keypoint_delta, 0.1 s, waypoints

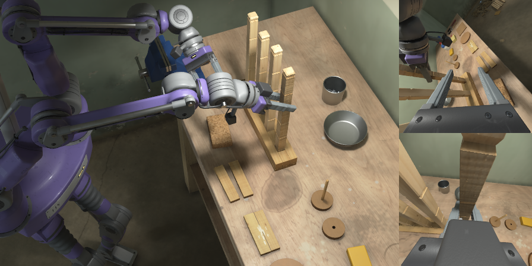R 188 1204 945, 77 58 26, 33 -1 -94, 23. L -3 1216 986, 43 54 -73, -78 63 1, 60. Camera 1451, -4 81 58, 100 4 0

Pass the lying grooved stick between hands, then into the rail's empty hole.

R501503499508497481493498524 L501500499
